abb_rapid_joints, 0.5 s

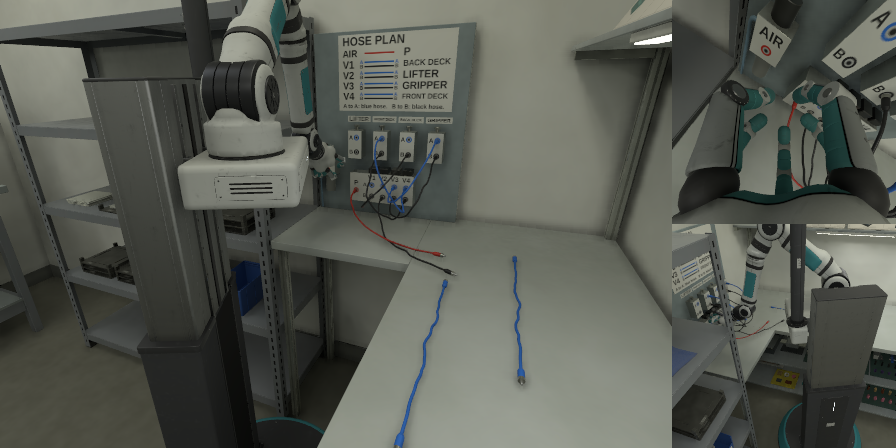R joints -78 42 122 10 -43 110, 217 609 226, 29 80 -52, 80 -50 -33, 45, tips 0 -31 147, 29 -10 146, 18 25 147, -18 25 147, -29 -10 147. Torso joints 895. Base. Camera 224 -713 530, 1 93 -37, 100 -2 -2
MoveAbsJ [-78.3,42.3,122.1,10.1,-43.4,109.8], vmax, fine, tool0;
g_MoveTo 45.0;
Set_thumb [0.0,-30.6,146.8];
Set_index [28.9,-9.6,146.5];
Set_middle [18.1,24.6,146.6];
Set_ring [-17.6,24.8,146.8];
Set_little [-29.2,-9.7,146.5];
Set_torso [895.3];
Set_base [0.0,0.0,0.0];

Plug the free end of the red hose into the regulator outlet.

MoveAbsJ [-73.4,35.1,127.6,4.0,-34.9,91.8], vmax, fine, tool0;
Set_thumb [0.0,-30.3,146.8];
Set_index [28.9,-9.7,146.4];
Set_middle [17.9,25.1,146.7];
Set_ring [-17.4,25.2,146.6];
Set_little [-28.7,-9.3,146.5];
Set_base [0.0,0.1,0.0];
